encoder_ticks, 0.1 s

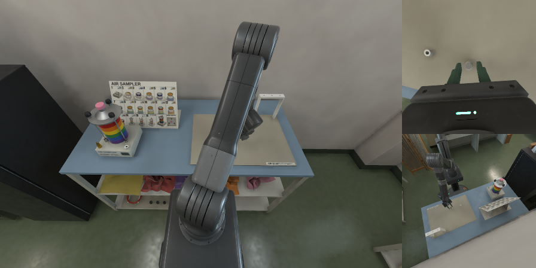R joints 24 55 93 39 22 -79, 515 -197 838, 32 12 -94, 35 -94 0, 36. Torso joints 533. Base. Head 1 49. Camera -90 0 1571, 65 1 -76, 2 -100 0
2318,2673,3101,2489,2304,1154,36,533,0,0,2048,2060,2608

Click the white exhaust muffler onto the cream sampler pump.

2315,2674,3103,2491,2301,1153,36,533,0,0,2048,2058,2608
